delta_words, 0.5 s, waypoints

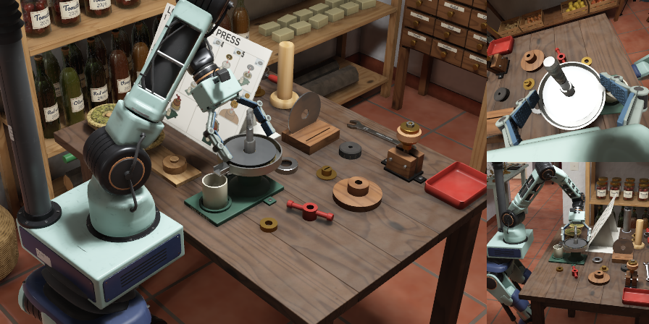R 18 934 1450, 52 71 -47, -68 1 -73, 134. Base. Camera 1059, 0 56 83, 100 0 0

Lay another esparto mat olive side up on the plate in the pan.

R left 8 up 21 away 4 tipaway 0 open 3 B500500500
